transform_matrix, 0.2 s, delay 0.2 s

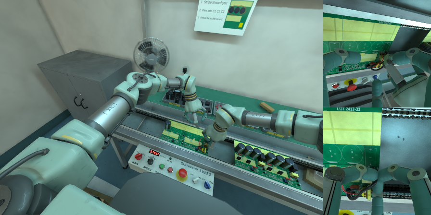R 545 -49 91, 7 3 -100, -46 -89 -6, 0, tips 0 -7 132, 5 5 133, -6 5 132. L 595 42 157, -20 -44 -88, 71 -68 18, 55, tips 0 35 136, 31 -18 137, -31 -18 137. Base. Head 22 42. Camera 105 75 684, 68 26 -68, 38 -93 3
right matrix: 0.885 -0.461 0.069 0.545 -0.464 -0.886 0.027 -0.049 0.049 -0.056 -0.997 0.091; gripper: 0.000; thumb: 0.000 -0.007 0.132; index: 0.005 0.005 0.133; middle: -0.006 0.005 0.132
left matrix: 0.680 0.707 -0.195 0.595 0.585 -0.684 -0.437 0.042 -0.442 0.183 -0.878 0.157; gripper: 0.055; thumb: 0.000 0.035 0.136; index: 0.031 -0.018 0.137; middle: -0.031 -0.018 0.137
base: 0.000 0.000 0.000
head: 0.385 0.734

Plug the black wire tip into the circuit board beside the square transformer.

right matrix: 0.884 -0.461 0.069 0.545 -0.464 -0.885 0.026 -0.050 0.049 -0.055 -0.997 0.091; gripper: 0.031; thumb: 0.000 0.018 0.109; index: -0.024 -0.014 0.094; middle: 0.022 -0.013 0.096
left matrix: 0.680 0.707 -0.196 0.595 0.585 -0.684 -0.436 0.042 -0.442 0.182 -0.878 0.157
head: 0.384 0.734
